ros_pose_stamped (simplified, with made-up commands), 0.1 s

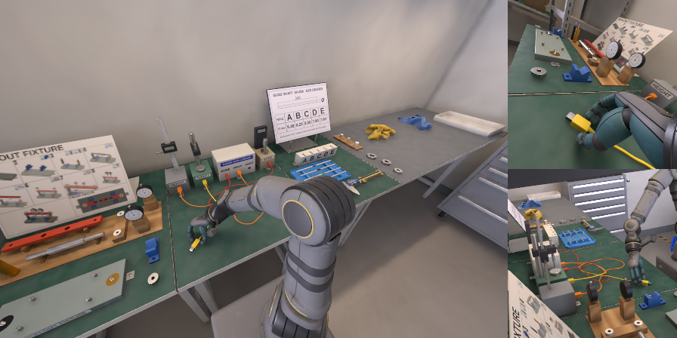R 387 172 17, -23 26 -94, 75 67 0, 27, tips 13 20 104, 20 59 105, 5 60 105. Base. Camera 17 123 595, 71 -33 -63, -42 -91 0
pose: {position: {x: 0.3867, y: 0.1720, z: 0.0165}, orientation: {x: -0.402, y: -0.899, z: -0.072, w: 0.159}}
gripper: {position: 0.0271}
thumb: {thumb_x: 0.0130, thumb_y: 0.0198, thumb_z: 0.1043}
index: {index_x: 0.0198, index_y: 0.0592, index_z: 0.1052}
middle: {middle_x: 0.0054, middle_y: 0.0597, middle_z: 0.1053}
base: {forward: 0.0000, left: 0.0000, turn_left: 0.000}

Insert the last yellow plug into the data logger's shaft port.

pose: {position: {x: 0.3869, y: 0.1719, z: 0.0129}, orientation: {x: -0.403, y: -0.899, z: -0.071, w: 0.158}}
gripper: {position: 0.0281}
thumb: {thumb_x: 0.0130, thumb_y: 0.0188, thumb_z: 0.1045}
index: {index_x: 0.0197, index_y: 0.0591, index_z: 0.1050}
middle: {middle_x: 0.0055, middle_y: 0.0600, middle_z: 0.1056}
